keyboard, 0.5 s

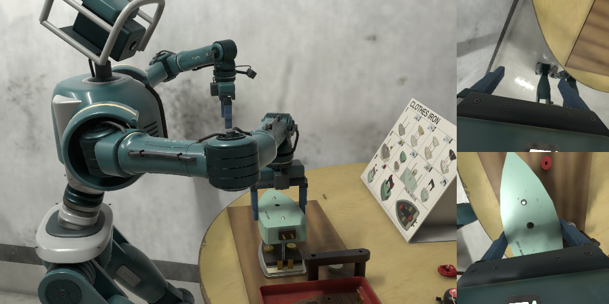R 98 556 1091, 1 100 0, 99 -1 11, 99. L -22 458 1538, 0 100 1, 10 1 -99, 110. Base. Camera 1467, -1 35 94, 100 4 0

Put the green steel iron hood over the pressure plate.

R> f57 x10
